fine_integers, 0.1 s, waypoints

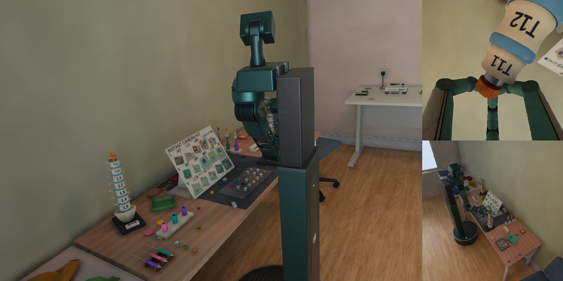R 247 -568 372, 93 -35 -6, 35 94 3, 5, tips 0 -17 136, 5 3 135, -8 4 134. Base. Camera -441 1176 841, 49 -80 -33, -87 -48 -12
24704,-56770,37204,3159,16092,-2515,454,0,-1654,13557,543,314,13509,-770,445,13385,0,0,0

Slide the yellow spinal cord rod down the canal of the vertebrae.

24697,-56792,36515,3118,16064,-2569,0,0,-492,12954,-522,-309,12500,65,-3,12643,2,0,-2
